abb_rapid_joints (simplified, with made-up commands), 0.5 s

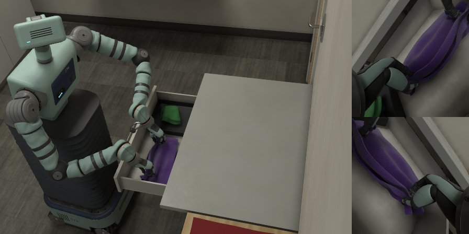R joints 27 18 -29 95 35 -85 50, 497 -112 678, -10 -2 -99, 97 22 -10, 6, tips 15 30 104, 15 48 105, 4 49 105. L joints 61 36 -81 97 47 -82 111, 478 75 679, -10 1 -99, -99 2 10, 4, tips 13 -29 104, 18 -44 106, 5 -47 104. Torso joints 203. Base. Camera 1181 -1141 2320, -30 62 -73, 94 34 -10
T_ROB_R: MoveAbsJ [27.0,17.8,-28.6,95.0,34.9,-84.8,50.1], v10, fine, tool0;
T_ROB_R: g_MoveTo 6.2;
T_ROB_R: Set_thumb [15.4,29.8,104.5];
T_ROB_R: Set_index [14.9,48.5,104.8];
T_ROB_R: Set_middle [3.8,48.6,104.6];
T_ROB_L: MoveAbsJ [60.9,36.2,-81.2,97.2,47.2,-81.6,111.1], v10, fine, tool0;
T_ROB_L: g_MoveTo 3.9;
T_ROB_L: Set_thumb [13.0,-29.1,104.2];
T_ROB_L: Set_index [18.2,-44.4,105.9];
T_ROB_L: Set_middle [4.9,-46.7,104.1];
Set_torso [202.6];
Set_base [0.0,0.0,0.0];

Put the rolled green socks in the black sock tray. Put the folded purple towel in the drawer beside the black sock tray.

T_ROB_R: MoveAbsJ [27.0,17.8,-28.6,94.9,35.0,-84.7,50.1], v10, fine, tool0;
T_ROB_R: g_MoveTo 45.3;
T_ROB_R: Set_thumb [12.7,10.0,104.7];
T_ROB_R: Set_index [17.8,68.6,105.5];
T_ROB_R: Set_middle [3.7,68.2,105.2];
T_ROB_L: g_MoveTo 46.1;
T_ROB_L: Set_thumb [13.0,-9.3,104.1];
T_ROB_L: Set_index [17.3,-68.4,105.3];
T_ROB_L: Set_middle [3.3,-67.9,105.2];
